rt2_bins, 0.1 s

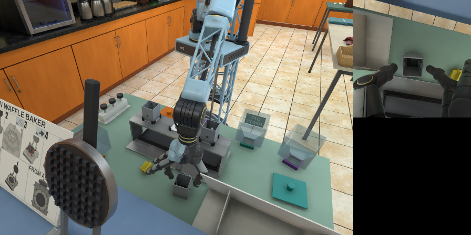R 756 495 86, 11 5 -99, 42 -91 0, 73, tips 0 -50 175, 30 125 157, 0 47 178, -30 125 157. Camera 1123 800 732, -58 -54 -61, -69 72 2

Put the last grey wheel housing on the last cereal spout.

0 128 128 123 128 128 128 153 128 132 128 128 125 130 128 122 128 128 127 130
